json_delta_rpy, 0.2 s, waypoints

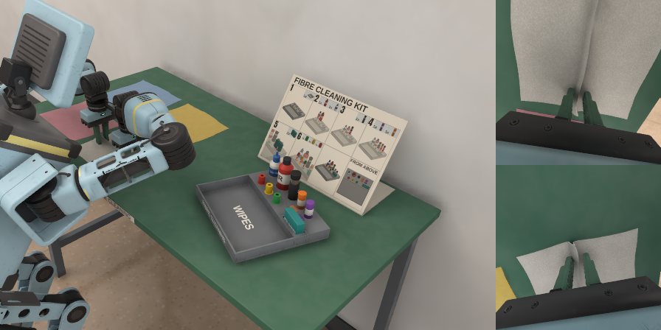R 436 -91 13, 0 0 -100, -100 -1 0, 19. L 433 90 13, 0 0 -100, -100 -2 0, 18. Base. Camera -277 -1265 920, 61 57 -56, 71 -70 6

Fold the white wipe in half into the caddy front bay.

{"right": {"position": {"x": 2.2, "y": 0.2, "z": -3.0}, "grip": 0.11}, "left": {"position": {"x": 1.2, "y": 0.5, "z": -3.0}, "grip": 0.10}, "base": {"forward": 0.0, "left": -0.1, "turn_left": 0.0}}
